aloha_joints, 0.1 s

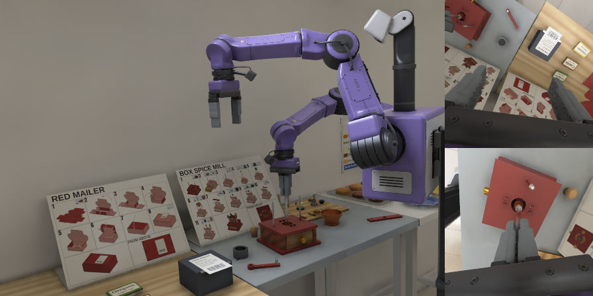R joints 113 0 70 89 90 85 -39, 421 95 189, 0 0 -100, 100 7 0, 7. L joints 164 -13 -33 84 54 -109 5, 467 356 466, 0 0 -100, 0 100 0, 94. Torso joints 828. Base. Camera -265 1341 568, 60 -79 -15, -80 -60 -7
[2.862, -0.232, -0.577, 1.465, 0.950, -1.895, 0.080, 1.00, 1.976, 0.004, 1.219, 1.549, 1.572, 1.492, -0.672, 0.08, 0.828, 0.000, 0.000, 0.000]

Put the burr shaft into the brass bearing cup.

[2.862, -0.231, -0.577, 1.465, 0.950, -1.894, 0.079, 1.00, 1.970, 0.002, 1.216, 1.547, 1.569, 1.486, -0.669, 0.00, 0.828, 0.000, 0.000, 0.000]
